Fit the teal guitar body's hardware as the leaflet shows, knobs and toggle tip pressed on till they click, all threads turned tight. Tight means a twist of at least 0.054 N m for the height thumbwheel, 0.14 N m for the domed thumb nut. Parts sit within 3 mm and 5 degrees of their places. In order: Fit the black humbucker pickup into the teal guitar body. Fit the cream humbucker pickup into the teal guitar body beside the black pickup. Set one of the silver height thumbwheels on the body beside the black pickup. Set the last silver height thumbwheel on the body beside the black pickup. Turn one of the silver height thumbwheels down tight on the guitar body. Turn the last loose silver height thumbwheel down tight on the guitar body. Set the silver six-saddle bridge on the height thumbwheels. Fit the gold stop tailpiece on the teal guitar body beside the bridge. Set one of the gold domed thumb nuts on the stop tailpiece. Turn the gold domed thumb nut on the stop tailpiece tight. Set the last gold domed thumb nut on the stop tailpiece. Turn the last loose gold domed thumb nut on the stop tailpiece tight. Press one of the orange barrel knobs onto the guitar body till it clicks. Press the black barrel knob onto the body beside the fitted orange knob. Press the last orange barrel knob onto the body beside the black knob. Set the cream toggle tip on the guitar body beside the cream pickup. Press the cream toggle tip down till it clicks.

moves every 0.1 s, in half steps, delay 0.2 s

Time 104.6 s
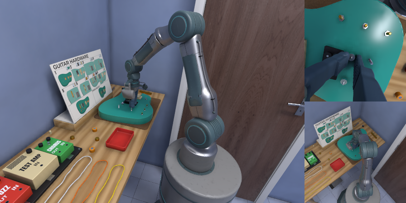C528 R481633468500600500476500403016e532509414

R488498511
R473498509
R464498511
R467498508
R478498503
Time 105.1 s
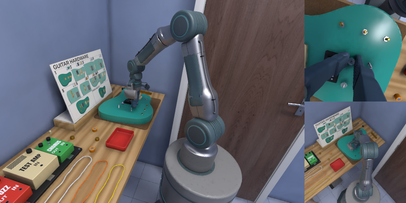C528 R480633468500600499476500403016e532509414

R496498493
R527498483
R549496481
R544496493
R517498504
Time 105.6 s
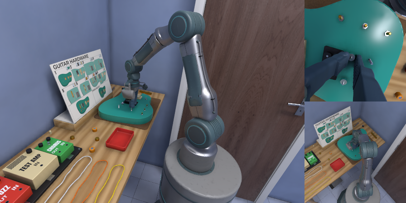C528 R480633467500600500476500403016e532509414

R488498509
R473498509
R466496511
R467498508
R478498503
